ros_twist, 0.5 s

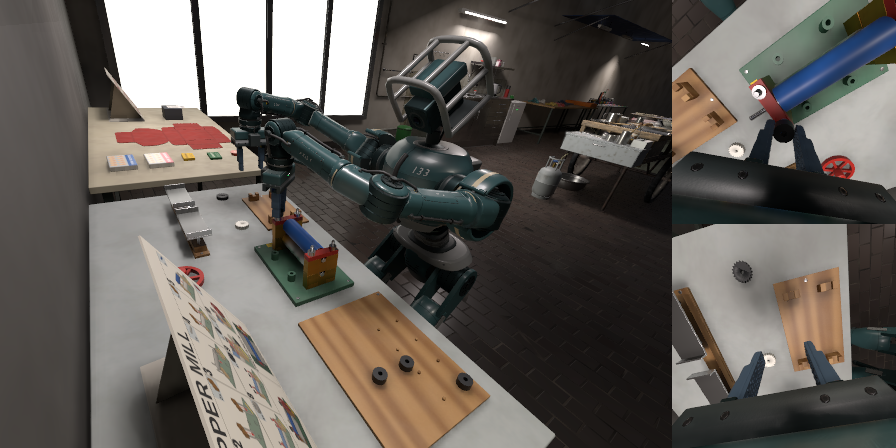R 426 -380 160, 0 -1 -100, -100 1 0, 55. L 454 -106 130, 0 0 -100, 72 69 0, 27. Base. Camera 790 593 522, -53 -70 -48, -82 56 11

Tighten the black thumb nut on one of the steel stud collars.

right_twist: {linear: {x: 0.000, y: 0.000, z: 0.000}, angular: {x: 0.00, y: 0.00, z: 0.00}}
right_gripper: {position: 0.055}
left_twist: {linear: {x: -0.001, y: 0.001, z: 0.000}, angular: {x: 0.01, y: 0.01, z: 1.31}}
left_gripper: {position: 0.042}
cmd_vel: {linear: {x: 0.000, y: 0.000}, angular: {z: 0.000}}
